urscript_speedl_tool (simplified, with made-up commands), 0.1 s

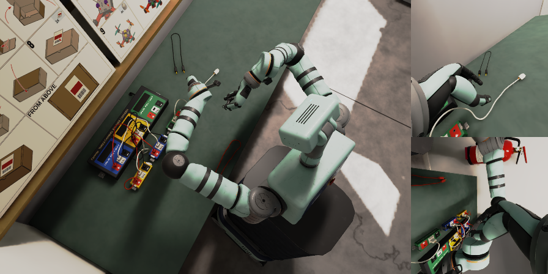R 155 1041 553, -63 76 15, -23 0 -97, 10, tips 12 24 105, 13 55 105, 5 36 62. L 65 1202 717, 35 88 31, 68 -1 -74, 17, tips 12 -19 105, 13 -60 105, 5 -37 62. Base. Camera 1333, 7 93 37, 100 -8 0

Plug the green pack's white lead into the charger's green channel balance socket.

right: speedl(in_tool([0.000, 0.000, 0.000, 0.00, 0.00, 0.00]), a=5)
right: rq_move(223)
right: set_thumb([0.000, 0.000, 0.000])
right: set_index([0.000, 0.000, 0.000])
right: set_middle([0.000, 0.000, 0.000])
left: speedl(in_tool([0.092, -0.054, 0.158, 0.23, 0.65, -0.21]), a=5)
left: rq_move(200)
left: set_thumb([0.000, 0.000, 0.000])
left: set_index([0.000, 0.000, 0.000])
left: set_middle([0.000, 0.000, 0.000])
set_base([0.000, 0.000, 0.00])
